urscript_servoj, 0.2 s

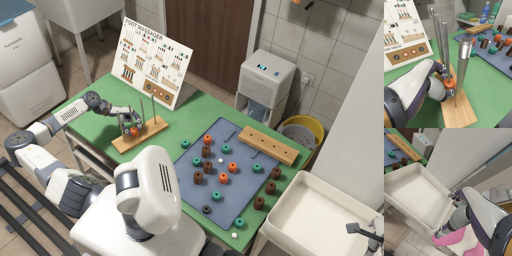R joints -33 69 76 117 86 -97 7, 355 -518 272, 0 0 -100, 100 0 0, 96, tips 15 -12 123, 21 106 124, 4 106 125, -13 107 122, -28 104 102. L joints 38 76 -47 84 127 -56 -26, 515 398 58, -17 -51 -84, -93 38 -4, 27, tips 15 -25 124, 24 -65 125, 6 -68 125, -10 -43 56, -22 -42 51. Torso joints 672. Base. Camera -203 -269 1186, 57 31 -76, 48 -88 0
servoj([-0.5724, 1.2114, 1.3186, 2.0356, 1.4974, -1.6960, 0.1163]) # right
rq_move(0) # right
set_thumb([0.015, -0.012, 0.123]) # right
set_index([0.021, 0.106, 0.124]) # right
set_middle([0.004, 0.106, 0.125]) # right
set_ring([-0.013, 0.107, 0.122]) # right
set_little([-0.028, 0.104, 0.102]) # right
servoj([0.6660, 1.3240, -0.8229, 1.4594, 2.2123, -0.9753, -0.4550]) # left
rq_move(184) # left
set_thumb([0.015, -0.025, 0.124]) # left
set_index([0.024, -0.065, 0.125]) # left
set_middle([0.006, -0.068, 0.125]) # left
set_ring([-0.010, -0.043, 0.056]) # left
set_little([-0.022, -0.042, 0.051]) # left
set_torso([0.672])
set_base([0.000, 0.000, 0.0000])

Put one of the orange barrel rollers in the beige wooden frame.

servoj([0.6626, 1.3212, -0.8239, 1.4591, 2.2094, -0.9699, -0.4567]) # left
rq_move(223) # left
set_thumb([0.015, -0.038, 0.121]) # left
set_index([0.023, -0.058, 0.124]) # left
set_middle([0.006, -0.061, 0.123]) # left
set_ring([-0.011, -0.042, 0.056]) # left
set_base([0.000, 0.000, -0.0001])
